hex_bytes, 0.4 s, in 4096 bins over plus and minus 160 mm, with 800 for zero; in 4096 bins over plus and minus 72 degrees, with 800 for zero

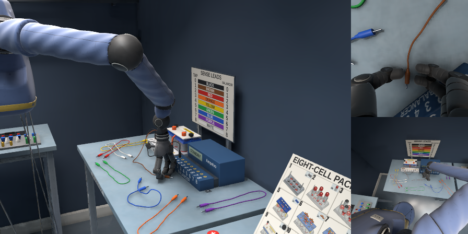R -66 686 1560, 2 100 -2, 44 1 90, 22, tips 0 -23 158, 15 22 160, -15 21 160. Base. Camera 690, -1 25 97, 100 2 0

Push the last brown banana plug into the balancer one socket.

7FE80081D800800800DA2800800800800800800800800800800800800
